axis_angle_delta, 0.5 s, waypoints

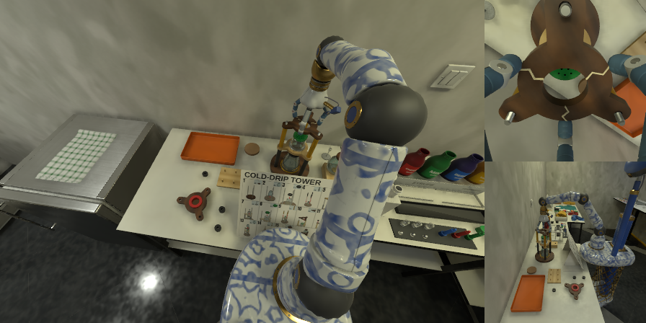R 580 -3 306, 0 0 -100, -18 98 0, 93, tips 0 -55 146, 47 27 147, -47 27 147. Base. Head 8 53. Camera 13 161 775, 59 8 -80, 14 -99 0

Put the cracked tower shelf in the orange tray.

position: 0.0 0.0 0.8; gripper: 7.5; thumb: 0.0 2.4 -0.3; index: -3.1 -1.8 -0.7; middle: 3.1 -1.7 -0.6
base: 0.0 0.0 0.0
